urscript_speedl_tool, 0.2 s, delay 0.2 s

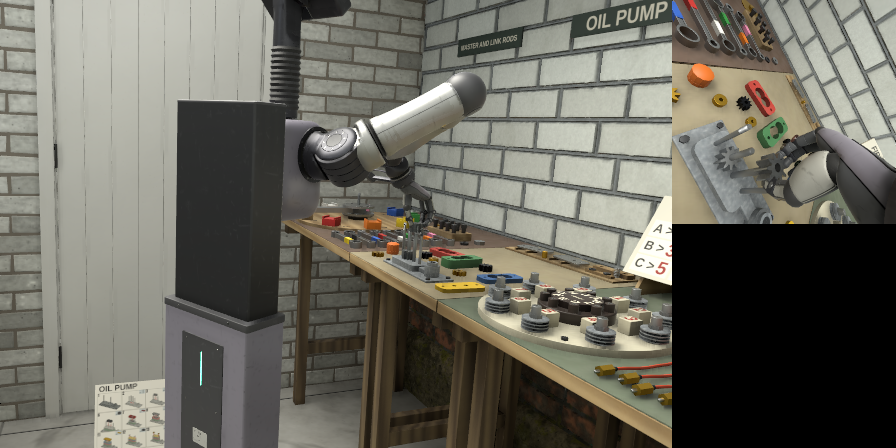R 224 228 1495, 7 99 -11, 85 -1 52, 23, tips 12 23 104, 18 59 106, 3 58 105, -11 53 102. Base. Camera 1203, 1 16 99, 100 -6 0

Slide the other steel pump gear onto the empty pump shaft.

speedl(in_tool([0.011, -0.004, 0.112, 0.00, 0.00, 0.00]), a=5)
rq_move(229)
set_thumb([0.008, 0.000, 0.000])
set_index([0.000, 0.000, 0.000])
set_middle([0.000, 0.000, 0.000])
set_ring([0.000, 0.000, 0.000])
set_base([0.000, 0.000, 0.00])
